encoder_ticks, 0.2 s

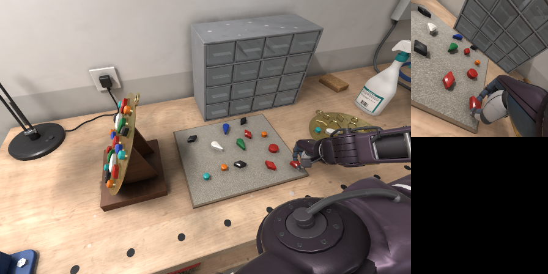R joints 54 127 -105 125 18 -23 92, 187 -509 912, 0 0 -100, 79 -61 0, 6, tips 13 27 104, 13 55 105, 5 37 58, -9 34 52, -17 33 47. Torso joints 685. Base. Head -43 46. Camera 108 -59 1407, 51 -47 -72, -68 -73 0
2657,3497,859,3472,2253,1790,3100,6,13,27,104,13,55,105,5,37,58,-9,34,52,-17,33,47,685,0,0,2048,1558,2572

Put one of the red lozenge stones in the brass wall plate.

2622,3517,896,3484,2279,1802,3093,0,14,42,99,15,40,100,5,36,56,-9,34,50,-17,33,45,685,0,0,2048,1560,2572
